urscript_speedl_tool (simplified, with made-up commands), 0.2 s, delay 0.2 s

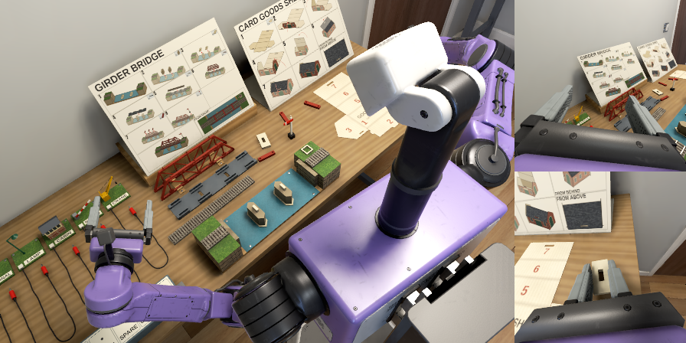R 363 921 1112, -67 56 49, 60 0 80, 29. L -349 681 422, -12 9 99, 93 36 8, 94. Base. Camera 964, -7 81 59, 100 9 0

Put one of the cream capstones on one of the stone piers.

right: speedl(in_tool([0.136, -0.193, 0.040, -0.06, 0.00, 0.04]), a=5)
right: rq_move(209)
left: speedl(in_tool([0.000, 0.000, 0.000, 0.00, 0.00, 0.00]), a=5)
left: rq_move(0)
set_base([0.000, 0.000, 0.00])
